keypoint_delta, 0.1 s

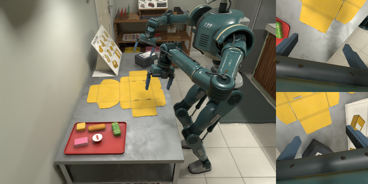R 15 562 1262, -36 93 -10, -93 -36 2, 110. L 83 564 822, -20 98 -4, 94 21 25, 110. Base. Camera 1533, -2 58 81, 100 4 0

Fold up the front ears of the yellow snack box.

R507500502526497512518522521 L500500500 B500500500
